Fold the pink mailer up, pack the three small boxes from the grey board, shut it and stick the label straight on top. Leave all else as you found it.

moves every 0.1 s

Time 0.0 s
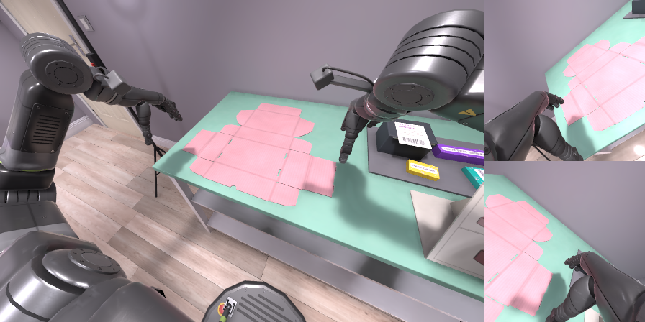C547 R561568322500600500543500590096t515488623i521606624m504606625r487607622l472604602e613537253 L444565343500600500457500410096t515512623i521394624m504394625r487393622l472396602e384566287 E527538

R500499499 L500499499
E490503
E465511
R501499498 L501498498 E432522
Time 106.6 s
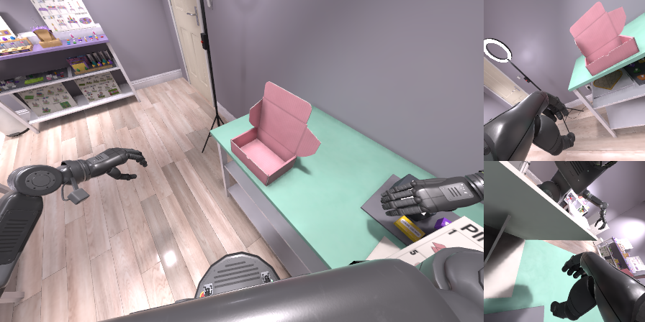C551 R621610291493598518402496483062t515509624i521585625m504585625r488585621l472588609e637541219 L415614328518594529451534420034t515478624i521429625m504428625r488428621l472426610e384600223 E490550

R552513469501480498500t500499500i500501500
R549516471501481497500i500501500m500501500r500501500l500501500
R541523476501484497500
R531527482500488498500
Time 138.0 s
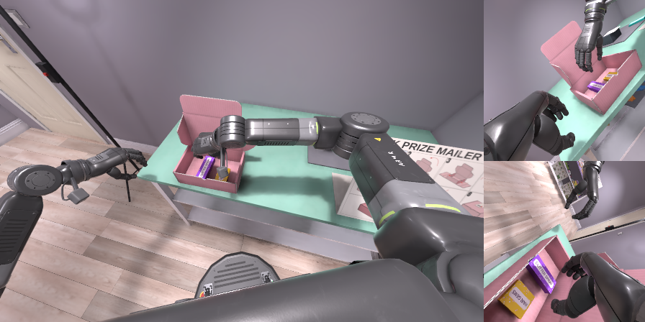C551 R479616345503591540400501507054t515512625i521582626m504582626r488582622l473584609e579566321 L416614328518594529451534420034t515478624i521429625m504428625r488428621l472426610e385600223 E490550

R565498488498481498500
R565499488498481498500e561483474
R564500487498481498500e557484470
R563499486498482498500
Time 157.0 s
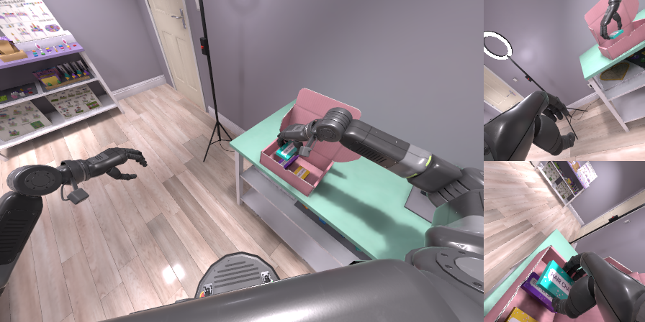C551 R552618358514598515426500568051t515515624i521581625m504581626r487578621l472576610e625576287 L415614328518594529451534420034t515478624i521429625m504428625r488428621l472426610e385600223 E490550

R505514505
R510528509500501500500
R508535508
R504532504
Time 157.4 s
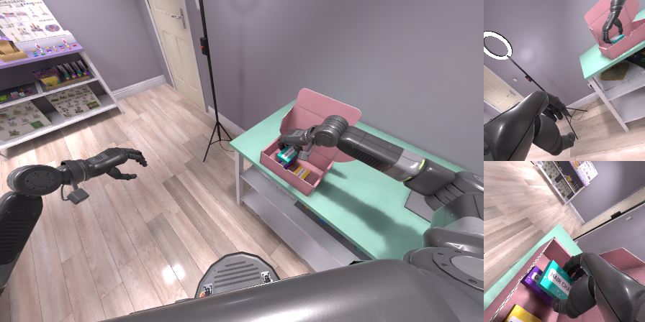C551 R555628361515598515427500568051t515515624i521581625m504581626r487578621l472576610e624578286 L415614328518594529451534420034t515478624i521429625m504428625r488428621l472426610e385600223 E490550

R501525501
R501516500t500508500i500496500m500496499
R500507500t500503500i500499500m500499500
R500502500t500499500i500501500m500501500r500501500l500501500
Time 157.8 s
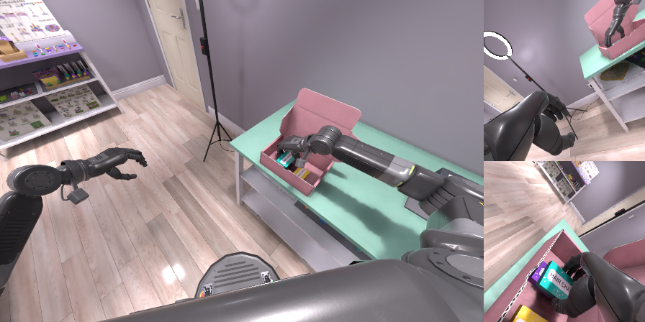C551 R555636361515598515427500568052t515515625i521581626m504581625r487578621l472576610e623581285 L415614328518594529451534420034t515478624i521429625m504428625r488428621l472426610e385600223 E490550

Ri500502500m500502500r500502500l500502500
Rt500499500i500502500m500502500r500503500l500503500
Rt500498500i500503500m500503500r500503500l500503500
Rt500493500i500506500m500505500r500507500l500507500
Rt500492500i500505500r500507500l500510500
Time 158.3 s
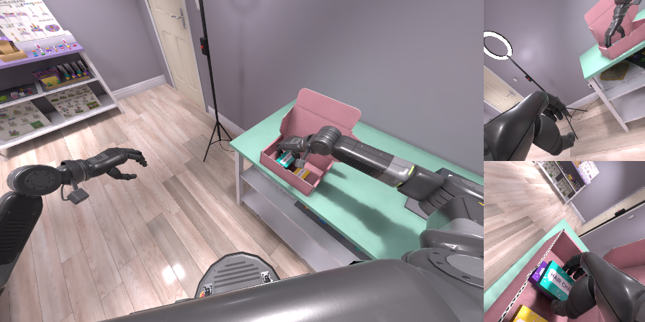C551 R555636361515598515427500568062t515509625i521587626m504586626r487584621l472583610e623581285 L415614328518594529451534420034t515478624i521429625m504428625r488428621l472426610e385600223 E490550

Rt500494500i500502500
Rt500498500
Rl500501500
Rl500501500
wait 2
R499480499
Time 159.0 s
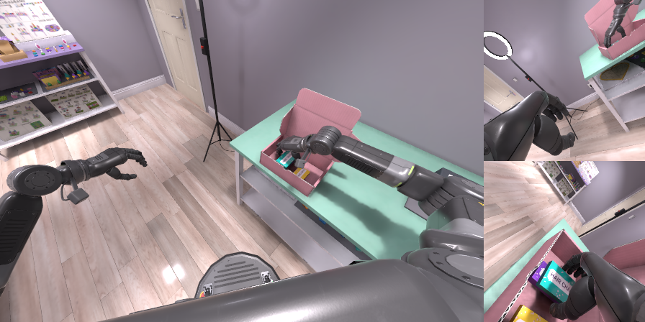C551 R555636361515598515427500568067t515506625i521588626m504588626r487588621l472590609e623581285 L415614328518594529451534420034t515478624i521429625m504428625r488428621l472426610e385600223 E490550

R497461497500501501500
R491451492500502502500
R482454486498503503500
R469464482497507506500
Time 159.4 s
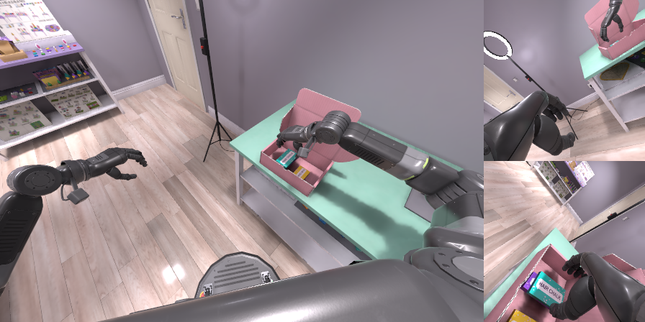C551 R551618358512598514429499570067t515506625i521588626m504588626r487588621l472590609e624577287 L415614328518594529451534420034t515478624i521429625m504428625r488428621l472426610e385600223 E490550

R459476480496512510500e487506515
R454483478495515512500
R457486479495514512500
R472491487497509508500
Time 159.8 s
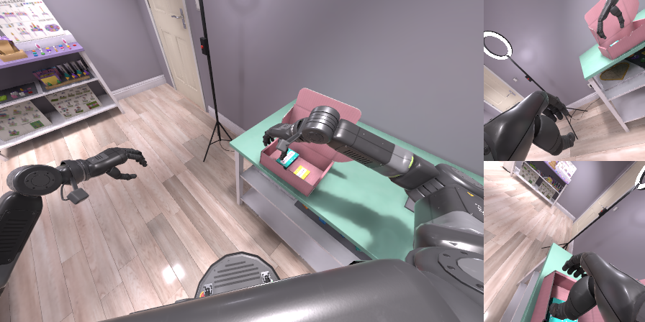C551 R533610349499600507444494582067t515506625i521588626m504588626r487588621l472590609e617581293 L415614328518594529451534420034t515478624i521429625m504428625r488428621l472426610e385600223 E490550

R490497495
hold
hold
hold
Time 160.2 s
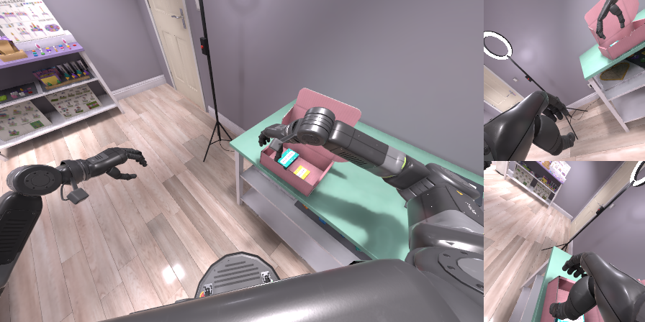C551 R530609347496600506447493584067t515506625i521588626m504588626r487588621l472590609e616582294 L415614328518594529451534420034t515478624i521429625m504428625r488428621l472426610e385600223 E490550

B500500499
B501501493
B502503480
B503504466
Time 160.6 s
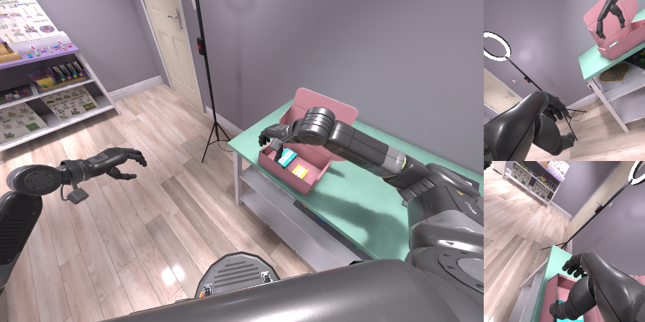C551 R530609347496600506446493584067t515506625i521588626m504588626r487588621l472590609e616582294 L415614328518594529451534420034t515478624i521429625m504428625r488428621l472426610e384600223 E490550

B504505454
B505507443
B505508435
B506508429
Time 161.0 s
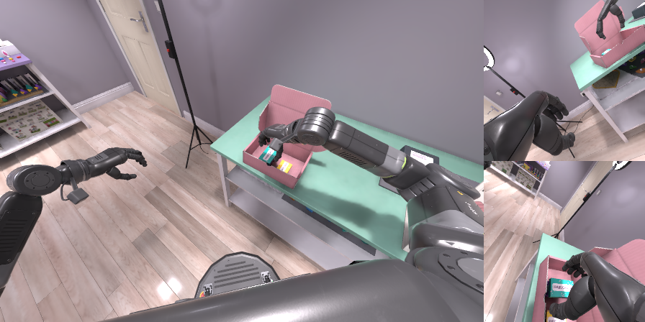C551 R530609347497600506446493584067t515506625i521588626m504588626r487588621l472590609e616582294 L415614328518594529451534420034t515478624i521429625m504428625r488428621l472426610e385600223 E490550

B506508426
B506508428
B506508431
B506507437
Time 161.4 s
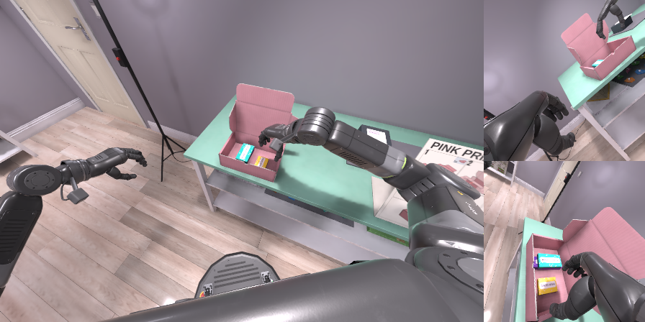C551 R530609347496600506446493584067t515506625i521588626m504588626r487588621l472590609e616582294 L415614328518594529451534420034t515478624i521429625m504428625r488428621l472426610e385600223 E490550

B505506446
B504505457
B502504468
B501502483
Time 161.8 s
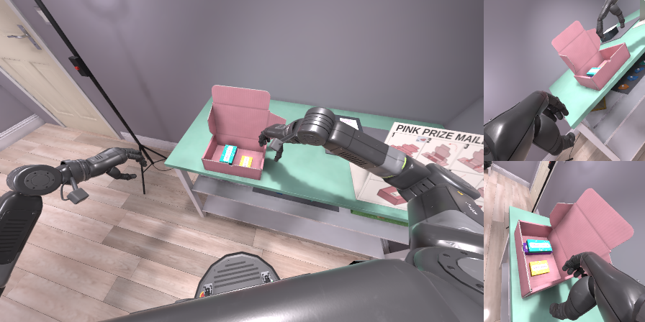C551 R530609347496600506446493584067t515506625i521588626m504588626r487588621l472590609e616582294 L416614328518594529451534420034t515478624i521429625m504428625r488428621l472426610e385600223 E490550

hold
hold
hold
hold
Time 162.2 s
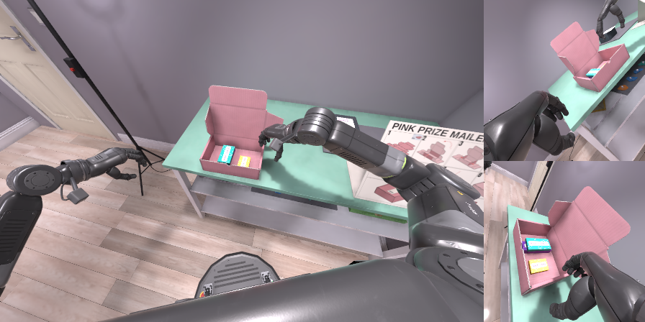C551 R530609347496600506446493584067t515506625i521588626m504588626r487588621l472590609e616582294 L415614328518594529451534420034t515478624i521429625m504428625r488428621l472426610e385600223 E490550

R501475500500500501500 L515499502500503501500t500503500i500497500m500497500r500498500l500497500
R503452501499501503500t500502500i500498500m500498500r500499500l500499500 L530499504500505502500r500497500l500496500
R509452506497504511500t500504500m500499500 L538499505501507502500t500505500i500496500m500496500r500496500l500495500
R516469510494507520500t500501500i500499500m500498500r500497500 L537499505501507502500
